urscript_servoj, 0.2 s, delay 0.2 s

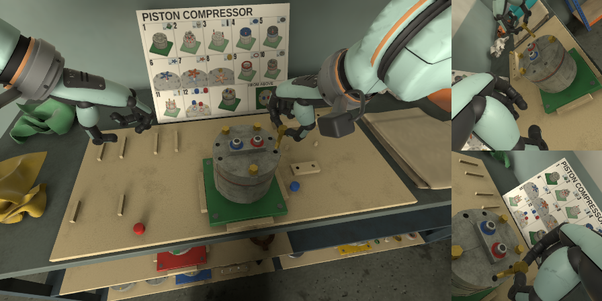R joints 116 76 -76 132 105 -76 78, 449 -101 212, 0 0 -100, 85 52 0, 6, tips 15 25 91, 15 48 93, 5 38 53. L joints 90 84 -48 127 130 -76 26, 426 145 223, 0 0 -100, -44 90 0, 15, tips 14 -20 91, 14 -58 91, 5 -37 62. Torso joints 156. Base. Head -1 37. Camera 205 0 461, 63 -1 -78, -2 -100 1
servoj([2.0198, 1.3334, -1.3228, 2.3016, 1.8385, -1.3259, 1.3597]) # right
rq_move(237) # right
set_thumb([0.015, 0.025, 0.091]) # right
set_index([0.015, 0.048, 0.093]) # right
set_middle([0.005, 0.038, 0.053]) # right
servoj([1.5682, 1.4665, -0.8312, 2.2210, 2.2665, -1.3270, 0.4603]) # left
rq_move(209) # left
set_thumb([0.014, -0.020, 0.091]) # left
set_index([0.014, -0.058, 0.091]) # left
set_middle([0.005, -0.037, 0.062]) # left
set_torso([0.156])
set_base([0.000, 0.000, 0.0000])
set_head([-0.0167, 0.6456])

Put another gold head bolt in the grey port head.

servoj([2.0125, 1.3285, -1.3233, 2.3095, 1.8293, -1.3167, 1.3651]) # right
rq_move(255) # right
set_thumb([0.015, 0.031, 0.088]) # right
set_index([0.017, 0.040, 0.089]) # right
servoj([1.5682, 1.4671, -0.8307, 2.2219, 2.2664, -1.3265, 0.4606]) # left
rq_move(208) # left
